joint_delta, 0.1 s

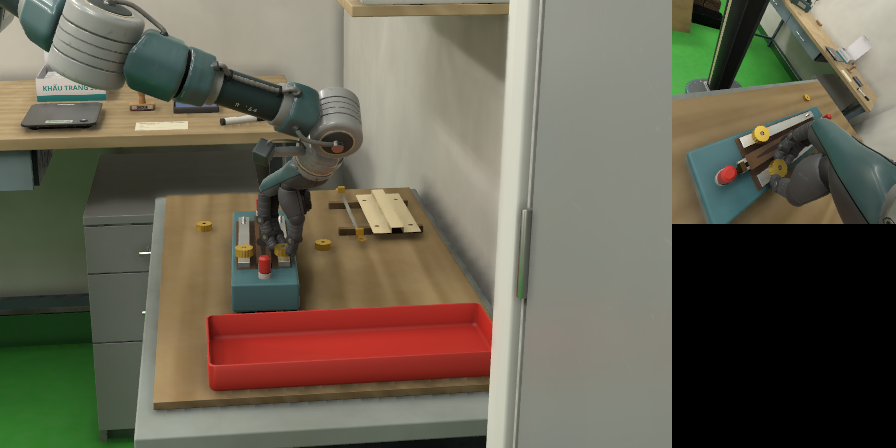R joints 65 50 -87 62 118 -83 -117, 505 -288 81, 1 1 -100, -51 86 0, 17, tips 15 30 124, 24 61 125, 7 61 125, -10 43 56, -22 42 51. Torso joints 792. Base. Camera 415 -1785 623, 10 94 -32, 99 -11 0

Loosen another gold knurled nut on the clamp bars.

R535424454438427374290485t499511497i498495498m500495498r500500500l500500500 B500500500
